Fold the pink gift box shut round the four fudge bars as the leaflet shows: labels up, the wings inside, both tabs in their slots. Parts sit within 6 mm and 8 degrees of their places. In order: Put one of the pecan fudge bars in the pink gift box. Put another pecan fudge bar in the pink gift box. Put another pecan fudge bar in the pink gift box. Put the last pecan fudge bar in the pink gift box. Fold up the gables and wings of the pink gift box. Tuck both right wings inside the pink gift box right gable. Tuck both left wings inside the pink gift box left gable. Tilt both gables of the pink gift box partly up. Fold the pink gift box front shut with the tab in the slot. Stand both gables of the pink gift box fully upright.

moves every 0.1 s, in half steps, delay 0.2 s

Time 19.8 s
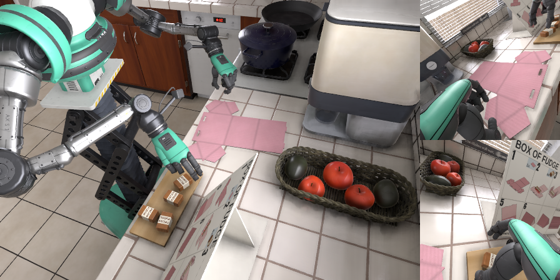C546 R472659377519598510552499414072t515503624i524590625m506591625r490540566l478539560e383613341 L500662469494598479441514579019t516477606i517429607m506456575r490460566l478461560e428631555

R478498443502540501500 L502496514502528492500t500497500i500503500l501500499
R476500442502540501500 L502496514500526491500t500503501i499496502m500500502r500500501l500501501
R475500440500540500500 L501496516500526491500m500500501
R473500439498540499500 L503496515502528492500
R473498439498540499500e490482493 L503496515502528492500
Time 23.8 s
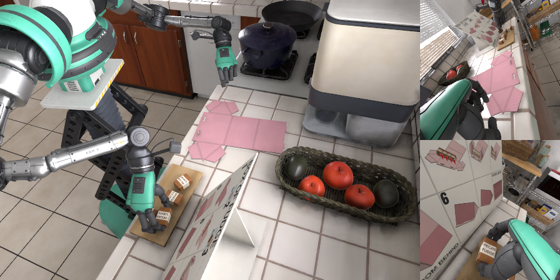C546 R457663343523597495477500403046t515517624i524577626m506578625r490540558l479540553e373605338 L502660477501598482492518598018t517476606i517430608m506457574r490460566l479461560e434626557

R531486584504464502500
R534492587504462502500
R535494588502462501500r500502499l500501499
R534496590502460501500e537536519
R534498590502462501500e539534520
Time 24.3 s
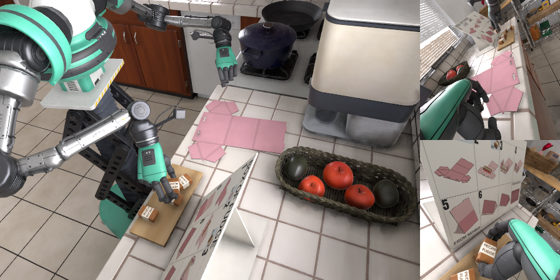C546 R464657362522598503506502400046t515517624i524577626m506579625r490541557l478541552e378610340 L502660477501598482492518598018t517476606i517430608m506457574r490460566l479461560e434626557

R534500592501462498500
R535500593498462495500
R534502594498460495500
R534504594497462496500
R534504594497462496500
